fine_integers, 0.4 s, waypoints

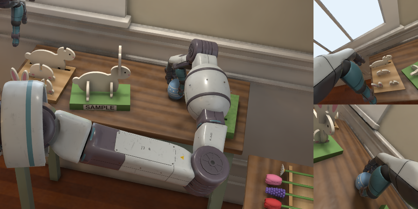R 558 -687 56, 1 0 -100, 96 26 1, 53, tips 21 21 153, 34 95 155, 8 96 154. L 596 -129 283, 0 0 -100, -100 7 0, 119, tips 22 14 152, 30 -130 154, 6 -130 154. Base. Camera -880 -335 1170, 76 -15 -64, -14 -99 7
55775,-68689,5565,19027,24885,56,5342,2098,2148,15322,3433,9479,15486,835,9581,15424,59581,-12890,28316,21387,-22996,-16,11900,2151,1354,15194,2991,-12968,15357,582,-13018,15446,0,0,0

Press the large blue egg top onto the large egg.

55736,-68633,6223,19017,24881,63,3853,2191,3567,15127,3334,8728,15370,835,8830,15323,59547,-12858,28337,21387,-22998,-6,11900,2151,1354,15194,2991,-12968,15357,582,-13018,15446,-21,4,-3
